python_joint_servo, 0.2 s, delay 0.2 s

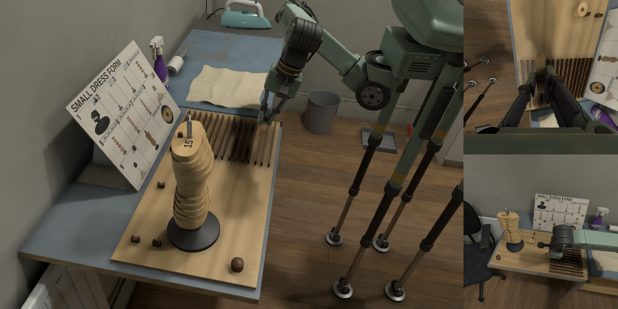R joints 27 117 -66 112 -71 99 7, 589 241 197, 26 2 -97, 96 -10 25, 14. Torso joints 601. Base. Camera 643 1059 756, 3 -76 -65, -100 -8 4
arm.servo_j([0.476, 2.034, -1.147, 1.960, -1.238, 1.736, 0.117])
arm.gripper.move(0.014)
torso.move(0.601)
base.move(0.000, 0.000, 0.000)

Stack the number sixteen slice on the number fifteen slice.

arm.servo_j([0.324, 2.096, -1.125, 1.912, -1.497, 1.812, 0.150])
arm.gripper.move(0.000)
